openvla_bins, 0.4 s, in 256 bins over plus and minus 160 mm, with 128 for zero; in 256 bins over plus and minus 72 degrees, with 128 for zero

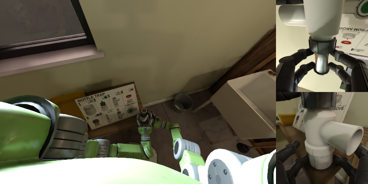R 49 221 855, -92 -24 31, 37 -79 48, 98, tips 19 -56 146, 18 58 146, -18 29 144, -18 -35 147. L 43 153 735, -4 -93 36, -100 4 -2, 31, tips 18 23 146, 18 -23 147, -18 -23 146, -18 23 146. Base. Camera 1672, 0 -53 -85

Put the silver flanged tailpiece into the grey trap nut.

128 128 128 128 128 128 197 128 128 128 128 128 128 128 128 128 128 128 128 129 139 118 128 128 128 112 128 138 128 128 118 128 128 118 128 128 138 128 128 128 128
